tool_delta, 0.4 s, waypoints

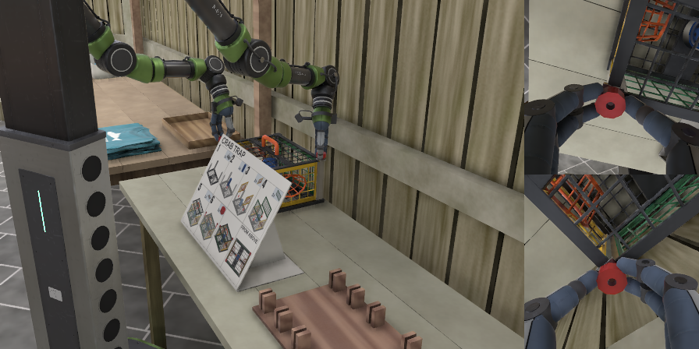R 184 630 1707, 1 100 3, 14 -3 99, 19, tips 0 -20 144, 12 14 146, -12 18 146. L -137 630 1861, -2 100 2, 60 3 -80, 19, tips 0 19 144, 12 -17 146, -12 -17 146. Base. Camera 1582, 0 38 92, 100 0 0

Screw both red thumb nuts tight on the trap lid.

R498499499500500500485t500520492i500483492m500483493 L499500499499501536485t500480491i500517493m500516494 B500500500
